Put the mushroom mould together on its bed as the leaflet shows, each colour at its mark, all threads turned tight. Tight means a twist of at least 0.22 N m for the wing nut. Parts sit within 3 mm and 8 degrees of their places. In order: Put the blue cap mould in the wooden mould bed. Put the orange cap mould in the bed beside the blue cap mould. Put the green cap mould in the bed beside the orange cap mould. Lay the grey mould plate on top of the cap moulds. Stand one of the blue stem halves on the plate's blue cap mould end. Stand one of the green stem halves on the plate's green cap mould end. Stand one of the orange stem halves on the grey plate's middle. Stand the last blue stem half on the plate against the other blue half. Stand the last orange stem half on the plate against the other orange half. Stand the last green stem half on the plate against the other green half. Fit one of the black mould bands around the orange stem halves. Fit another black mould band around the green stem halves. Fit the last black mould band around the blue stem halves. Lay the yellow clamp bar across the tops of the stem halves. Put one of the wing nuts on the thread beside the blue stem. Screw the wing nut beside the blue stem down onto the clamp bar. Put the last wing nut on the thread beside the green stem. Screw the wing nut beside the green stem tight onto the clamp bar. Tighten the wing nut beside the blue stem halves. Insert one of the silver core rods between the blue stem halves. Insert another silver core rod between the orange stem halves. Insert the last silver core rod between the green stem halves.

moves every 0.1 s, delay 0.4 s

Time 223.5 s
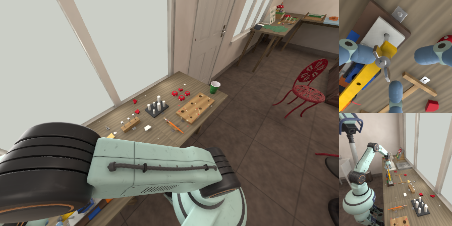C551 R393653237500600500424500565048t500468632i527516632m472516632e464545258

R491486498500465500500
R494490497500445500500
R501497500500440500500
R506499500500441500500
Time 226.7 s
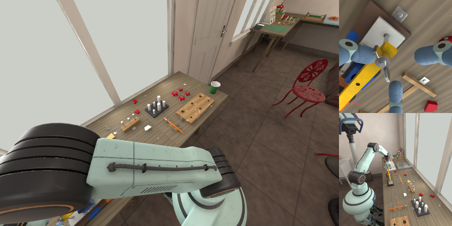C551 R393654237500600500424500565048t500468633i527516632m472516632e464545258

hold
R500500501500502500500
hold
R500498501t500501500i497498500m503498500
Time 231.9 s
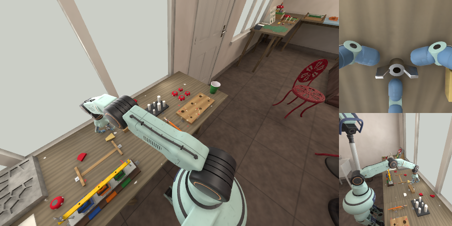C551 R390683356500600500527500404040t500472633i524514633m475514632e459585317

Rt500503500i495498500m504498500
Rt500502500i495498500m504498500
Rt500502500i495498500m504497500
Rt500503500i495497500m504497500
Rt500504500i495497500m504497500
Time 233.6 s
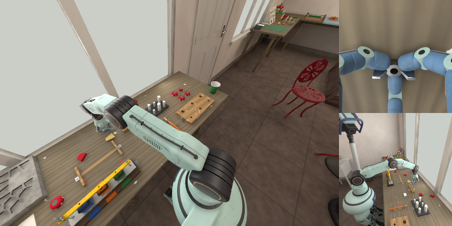C551 R390683356500600500527500404013t500485632i511506632m486508632e459585317

hold
R501490499
R503479497500502500500
R510466489500508500500
R517457480500513499500
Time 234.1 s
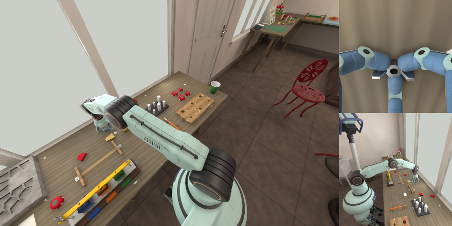C551 R390683356500600500527500404013t500485632i511506632m486508632e459585317

R524453471500518500500
R530458465499523500500
R535468460499527499500
R539479456499529499500
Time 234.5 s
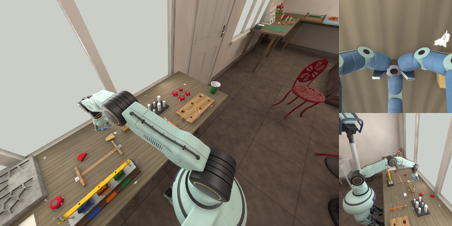C551 R392675354500600500522500402013t500485632i511506632m486508632e461575316

R541485452499531499500
R542488451499532499500
R542490452499532500500
R542491452499532500500
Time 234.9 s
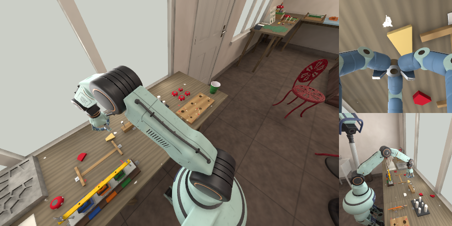C551 R404658340500600500489500401013t500485632i511506632m486508632e470548308

R541491452499532499500t500504498m506495496
R541491452499532499500
R539493455499530499500
R536495459499528499500
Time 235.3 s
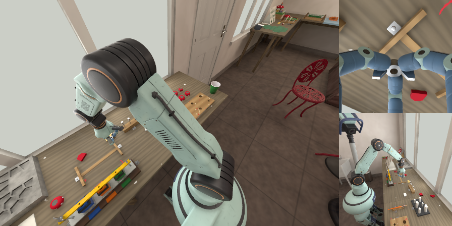C551 R423652319499600500445500417013t500485632i511506632m486508632e483530297

R527500469499521499500
R516504481499513500500
R508505490499507500500
R503502496
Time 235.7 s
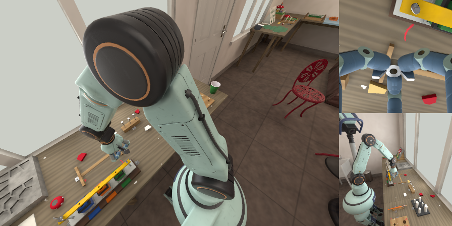C551 R441649300499600500413500451013t500485632i510506632m486507632e496519287

Ri495496496m508497495
R500500500
hold
hold
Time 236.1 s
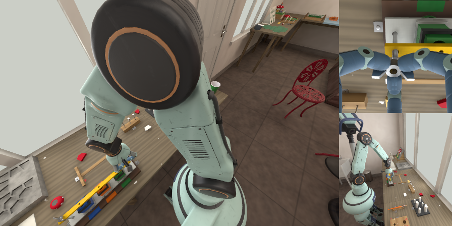C551 R449649290500600500404500472013t500485632i510506632m485507632e501516283

R499501500
R499503500
R498505500
R498505500501500500500
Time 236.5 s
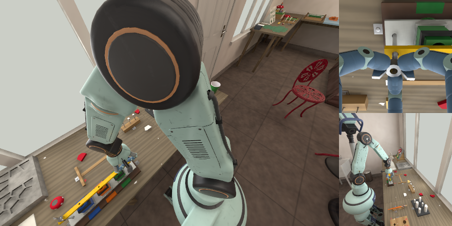C551 R450649290500600500404500472013t500485632i511505632m486507632e500516283

R499505500
R500504500
R500503501m506496496
R500503501
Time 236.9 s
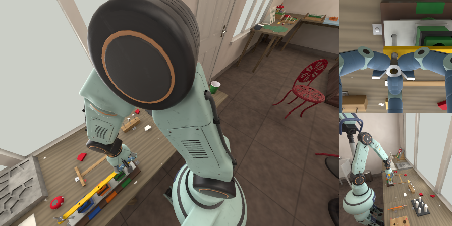C551 R449651290500600500404500472013t500485632i511505632m486507632e499517283

R500504500
R500505500
R500505500
R500505500
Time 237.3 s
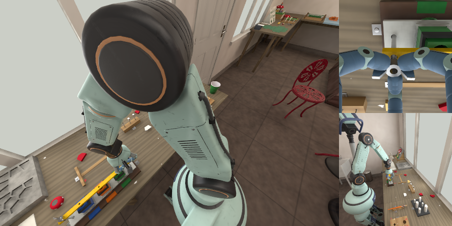C551 R449652290500600500404500472013t500485632i511505632m486507632e497518284

R500505500
R500504500
R500503499
R500500500
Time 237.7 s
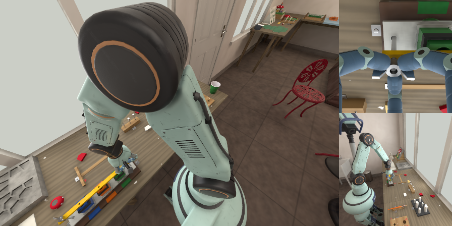C551 R449655290500600500404500472013t500485632i511505632m486507632e496519284

R500499500
hold
hold
hold
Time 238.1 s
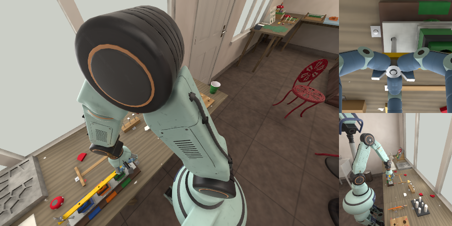C551 R449656290500600500404500472012t500485632i510505631m486507632e494519284

hold
R499500500500524500500
R498500500499548500500
R498500501499557500500
R498500502500556500500
R498501502500557500500
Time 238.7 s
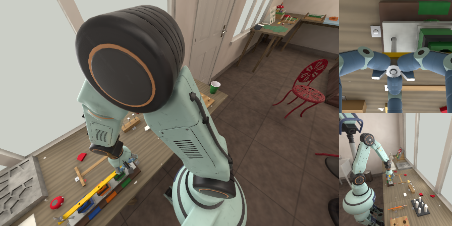C551 R449656290500600500403500476013t500485632i511505632m486507632e495519284

R498501502500558500500
R498500503500557500500t500505497i494499497m506495496
R499500503500556501500
R499500503500557501500
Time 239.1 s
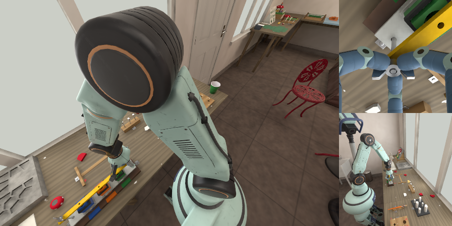C551 R448656291500600500417500556013t500484632i511504632m486507632e494520285

R500500503499553500500
R499501503499533500500
R499501502500511500500
R499500502
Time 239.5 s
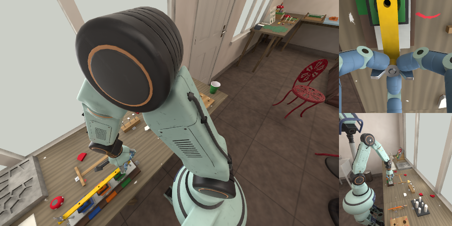C551 R448656291500600500488500599013t500484632i510504632m486506632e494520285

hold
R500500501500500500500
hold
Ri496498498m507497496
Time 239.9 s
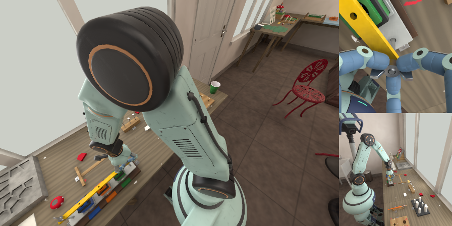C551 R448656292500600500528500596013t500483632i510505632m485506632e494520285

hold
Ri497499498m506498496
Rt500502499i499499499m503499499
R499500502t500499500i501500500m499500500
R499499502t500497500i502501500m497501500
R499497501t500496500i504503500m496502500
R500492501t500487500i515509500m488508500
R500487500500498500500t500485501i516510500m489509500
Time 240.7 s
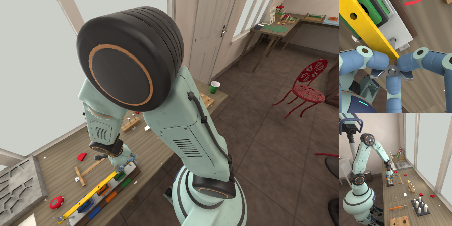C551 R448656292500600500529500596014t500483632i510505632m485506632e494520285

R500486499500487501500t500491499m492507500
R501488499500474500500t500497499
R502492504500467500500
R502497509500464500500t500501500m500501500
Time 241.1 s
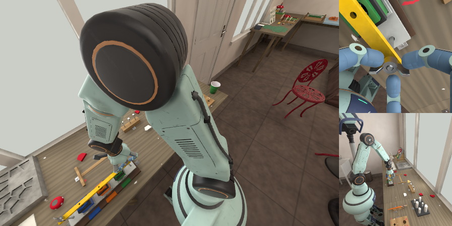C551 R448653292500600500528500596032t500473633i518510632m477510632e496519285

R504500512501465500500
R504501512501464500500
R500506505500464499500
R495514498500467499500
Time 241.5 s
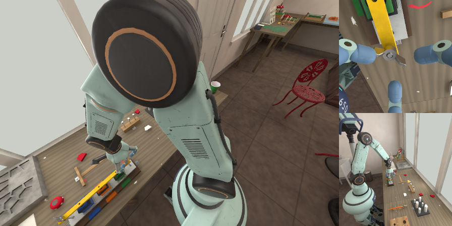C551 R448649293500600500496500600048t500467632i527515632m472515632e500517284

R495513495500497500500
R499505494500534501500
R501500497500554500500
R499500501500559500500
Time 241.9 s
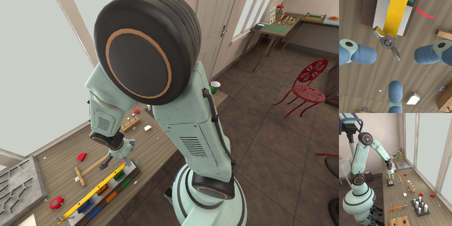C551 R449651296500600500441500580048t500468632i528515632m472516632e499517286

R499500505500559500500
R501500508500559501500
R507500510500560501500
R513499509500557500500t500501500
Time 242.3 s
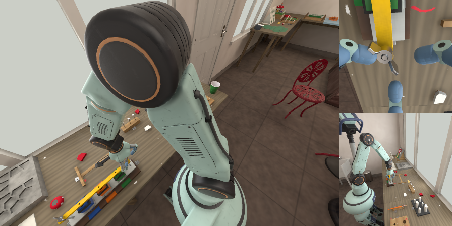C551 R448653295500600500487500599048t500468632i528515632m472516632e496519286

R507493508500520500500
R495486507500473500500
R493488504500447500500t500503499
R499495500500441499500t500501499
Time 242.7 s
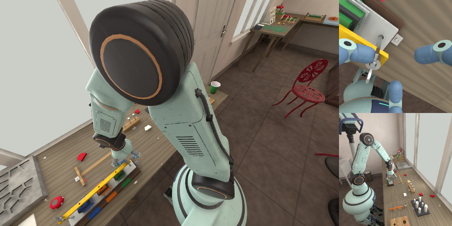C551 R450653298500600500568500574049t500467633i528515632m472516632e498518287

R503500496501441499500
R503501492500441500500
R497507491500440500500
R491514491500443500500
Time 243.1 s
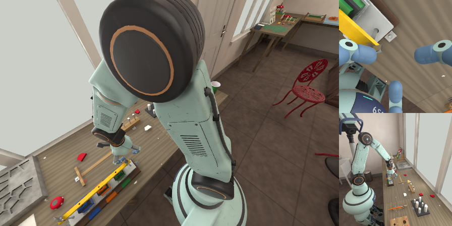C551 R450649300500600500534500594048t500468633i528516632m472516632e501517287

R492512492500480500500
R497505494500527500500
R500501497500553500500
R499500500499560501500
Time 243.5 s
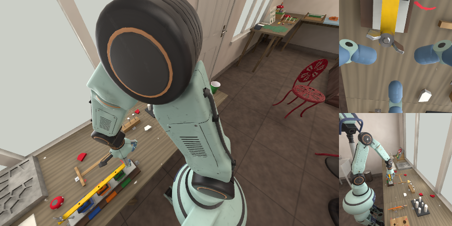C551 R449651297500600500449500586048t500468632i528516632m472516632e500517286

R499500505499561501500t500499501
R501500509500560500500
R507500509500561500500
R513499508500558500500t500502500
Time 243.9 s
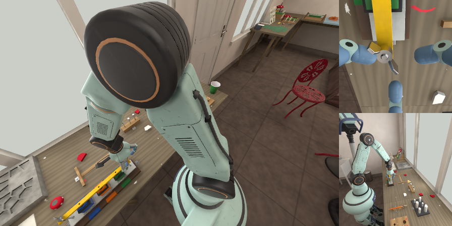C551 R448653295500600500486500599048t500468632i528516632m472516632e496519286

R506493508500519500500
R494486508500473500500t500503499
R493489504500447500500
R500495500501440500500
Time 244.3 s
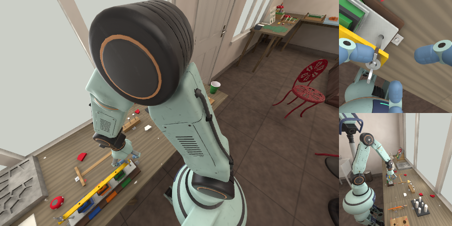C551 R451653298500600500568500573049t500466633i528516632m472516632e498518287

R503499496501441500500
R503500492500441500500i500500501
R498507491500441499500t500499500
R491514492500444499500
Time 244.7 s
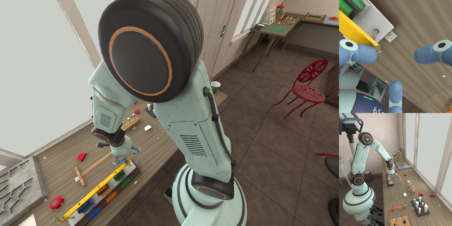C551 R450649300500600500534500594048t500468633i528516632m472516632e500517287

R491513493500481500500
R497506493500527501500
R500500497500553501500
R499499501499559500500
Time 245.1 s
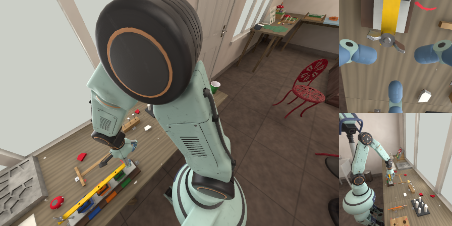C551 R450651297500600500449500586048t500468633i528516633m472516632e500517286

R499500505499561500500
R501500508500561500500t500501500
R508500509500561500500
R513499509500557500500t500502499
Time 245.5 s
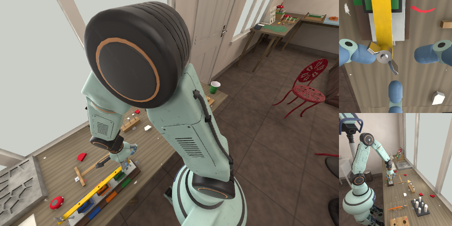C551 R448653295500600500485500599048t500468633i528516633m472516632e496519286

R506493508500521500500
R494486507500473500500
R493488504501446500500t500503499
R500496500501441500500t500501500
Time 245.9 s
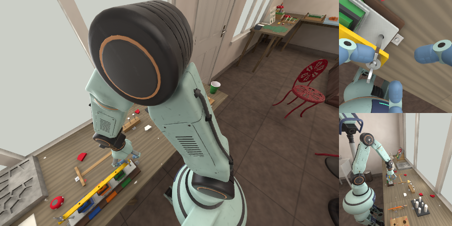C551 R451653298500600500568500573049t500466633i528516633m472516632e497518287

R503499496500440500500
R503500493500440500500t500499500
R498507491500441500500
R491514491500443499500
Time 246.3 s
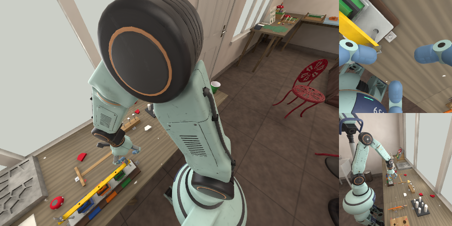C551 R450649300500600500534500594047t500469632i528516633m472516632e500517287

R491512492500481499500
R497506494500527500500
R500501497500554501500
R499499501500560501500
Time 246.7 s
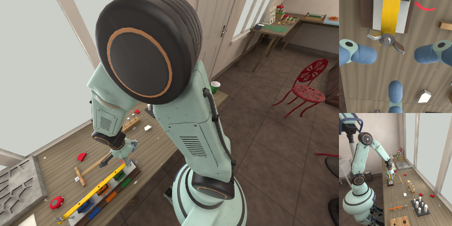C551 R450651297500600500449500586048t500468632i528516633m472516632e500517286

R499500505500560500500
R501500508500560500500
R507500509500560501500t500501500
R513500509500559501500
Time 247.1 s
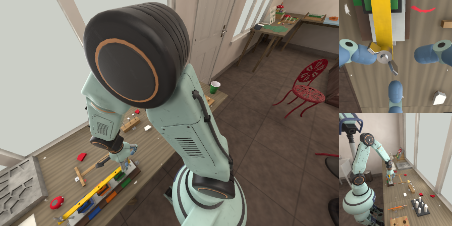C551 R448654295500600500486500599048t500468632i528516633m472516632e496519286

R512500506500540500500
R505499503500516500500
Rt500503499
R501500500
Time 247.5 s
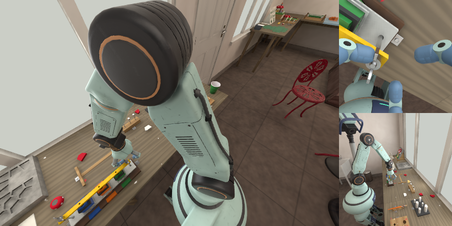C551 R451654298500600500569500573049t500466633i528516633m472516632e497519287

R500500500500498500500
R496494502500482500500t500503499
R490486504500462500500
R491488504500452500500
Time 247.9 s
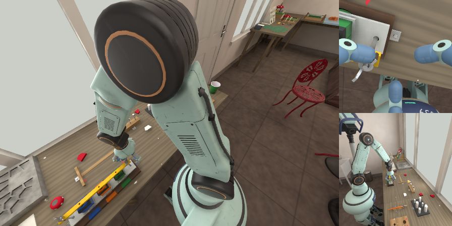C551 R453653299500600500585500553049t500467633i528516633m472516632e499518287

R496495502500450499500t500499500
R499499499500449500500
R499500496500449500500
R499500493501449500500
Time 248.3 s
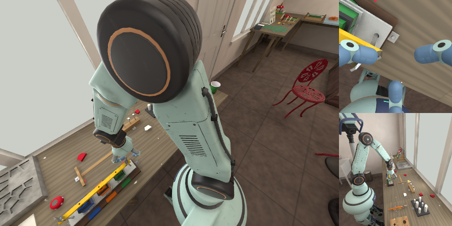C551 R450650300499600500559500580047t500470632i528516633m472516632e500517287

R499501491500450500500
R496507491500450500500
R492514491500452500500
R493512492500487500500
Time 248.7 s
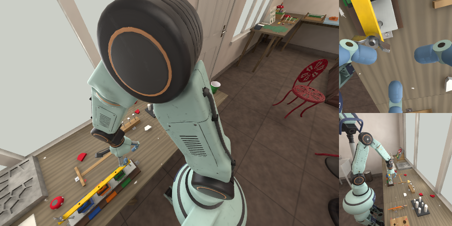C551 R449649299500600500487500599048t500468632i528516633m472516632e500517287

R498505494500530500500
R501501497500554500500
R499499500500559501500
R498499505500560501500
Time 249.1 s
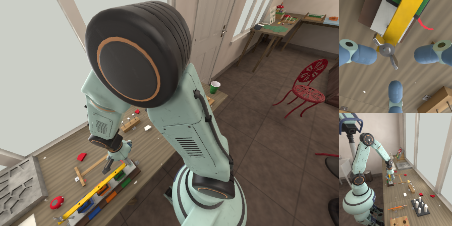C551 R447653295500600500428500569048t500468632i528516633m472516632e497519286

R500500509499560500500
R507500510499560500500
R513499510500558500500
R506493508500520500500t500501500
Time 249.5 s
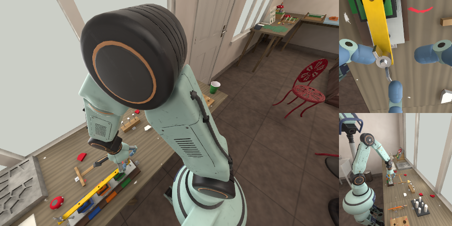C551 R447654294500600500496500600048t500468632i528516633m472516632e495519286

R493487506500472500500
R492489503501446500500
R499495500501440500500
R504499496500440499500
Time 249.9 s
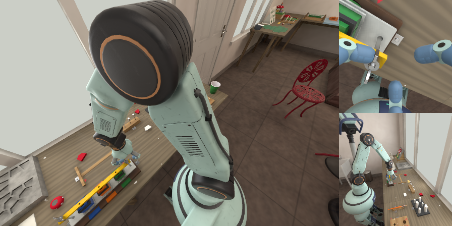C551 R450653298500600500570500571049t500467633i528516633m472516632e497518287

R505501493500439499500
R499507491500440500500
R492514490500444500500
R492512491500480500500
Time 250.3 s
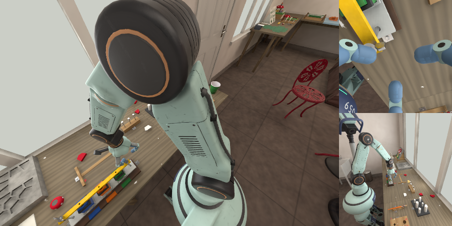C551 R448649299500600500501500600048t500468633i528516633m472516632e500517287

R497505493500528500500
R500501496500554500500
R498500500500560501500
R498500505500560501500
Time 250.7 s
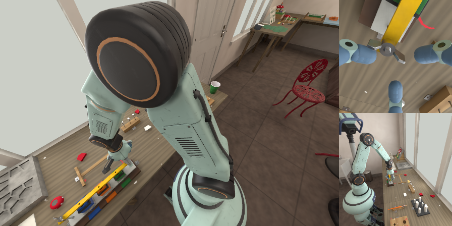C551 R447653295500600500428500570048t500468633i528516633m472516632e497519286

R501500509499560500500
R507500510499560500500
R512499510500557500500
R505493508500519500500
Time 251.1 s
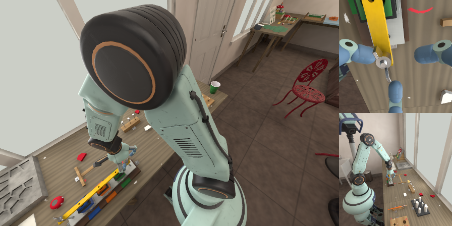C551 R447654294500600500496500600048t500468633i528516633m472516632e495519286

R494487506501472500500
R493488503501447500500t500502499
R499495500500441500500
R504500496500441499500
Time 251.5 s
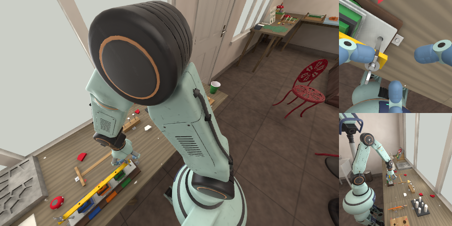C551 R450653298500600500569500572049t500467633i528516633m472516632e497519287

R505501493501441499500
R499507491500441500500
R492514490500443500500
R492512491500481500500
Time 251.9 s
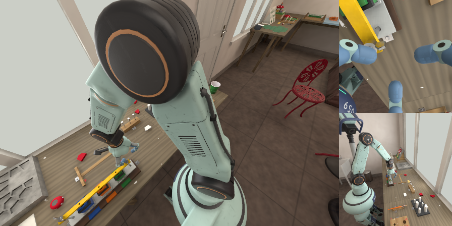C551 R448650299500600500500500600048t500468632i528516633m472516632e499517287

R497505493500527500500
R500500497500553500500t500499501
R498500500500560501500
R498500505500561501500
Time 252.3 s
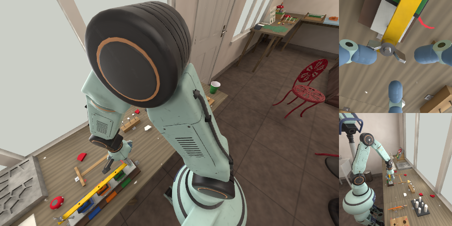C551 R447653295500600500429500570048t500469632i528516633m472516632e497519286

R501500509499561500500
R507500510499560500500
R512499510500556500500t500501499
R506493508500521500500
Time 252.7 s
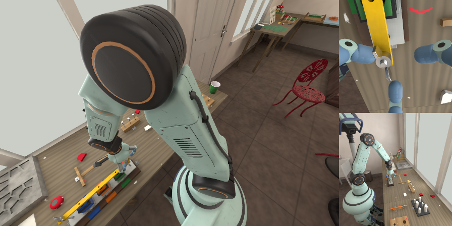C551 R447654294500600500496500600048t500467633i528516633m472516632e495519286

R495487506500476500500t500502499
R494489502501450500500t500503499
R499495499501443500500
R504499496500443500500t500501500
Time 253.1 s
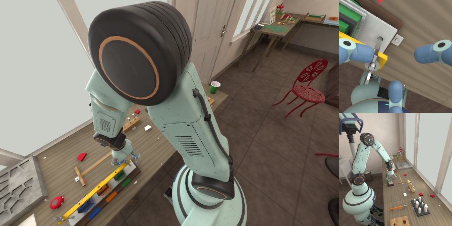C551 R450653298500600500569500572049t500466633i528516633m472516632e497519287

R505501494500444500500t500499500
R499507492500445500500t500499500
R492514491501445499500
R492512494501462499500
